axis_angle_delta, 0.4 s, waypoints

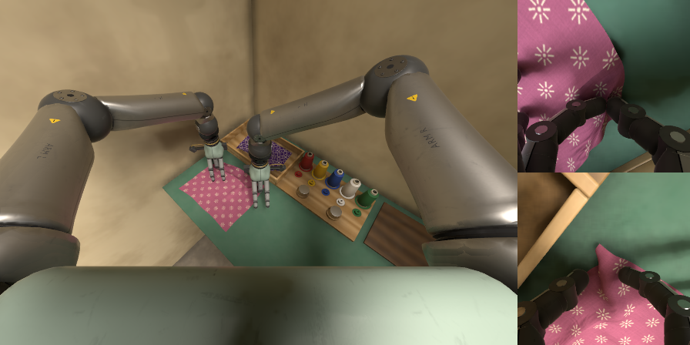R 490 -1 826, -2 1 -100, -100 -9 2, 26, tips 0 -23 145, 23 103 129, 0 21 147, -23 103 129. L 600 183 819, 0 0 -100, 100 6 0, 0, tips 0 11 143, 23 -78 145, 0 -4 145, -23 -78 145. Base. Head 0 56. Camera 125 1 1458, 56 0 -83, 0 -100 0

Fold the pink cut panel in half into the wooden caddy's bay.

right position: 0.0 0.0 -0.6; rotation: -0.12 -0.91 -0.39 0.8; gripper: 2.6; thumb: 0.0 0.0 0.0; index: 0.0 0.0 0.0; middle: 0.0 0.0 0.0; ring: 0.0 0.0 0.0
left position: -0.1 0.0 0.1; rotation: -0.09 0.99 -0.12 0.3; gripper: 0.0; thumb: 0.0 -1.1 -0.5; index: 0.0 0.0 0.0; middle: 0.0 1.7 -1.0; ring: 0.0 -0.1 -0.1
base: 0.0 0.0 0.0
